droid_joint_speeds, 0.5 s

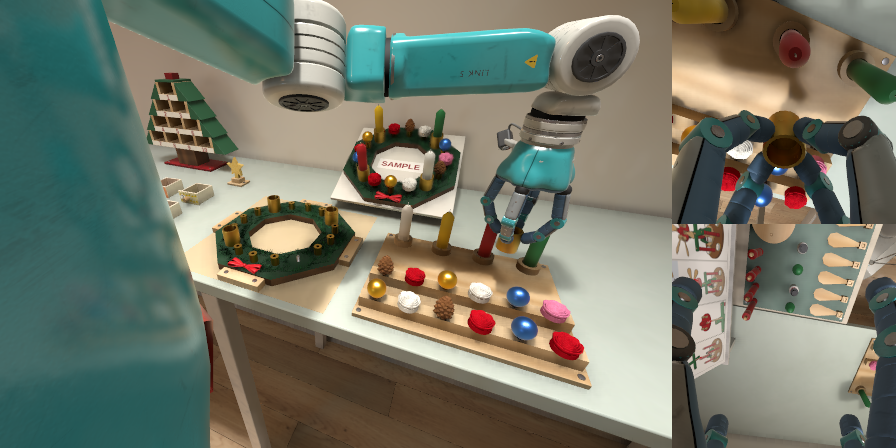R joints 101 56 -73 75 -74 104 133, 521 -255 407, 0 0 -100, 0 100 0, 126, tips 0 -73 123, 72 0 123, 0 72 123, -72 0 123. L joints 57 37 -51 78 -115 94 55, 526 224 96, 0 0 -100, 98 19 0, 22, tips 0 18 122, 18 0 122, 0 -17 123, -18 0 122. Torso joints 555. Base. Head 57 31. Camera 126 75 314, 47 72 -51, 83 -55 0

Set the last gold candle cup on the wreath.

[0.00, 0.00, 0.00, 0.00, 0.00, 0.00, 0.00, 0.00, 0.000, 0.000, 0.000, 0.000, 0.000, 0.000, 0.000, 0.000, 0.000, 0.000, 0.000, 0.000, -0.57, 0.62, 0.34, 0.94, 0.09, 0.10, 1.23, 0.94, 0.000, 0.000, 0.000, 0.000, 0.000, 0.000, 0.000, 0.000, 0.000, 0.000, 0.000, 0.000, 0.000, 0.000, 0.000, 0.000, 0.00, 0.00]
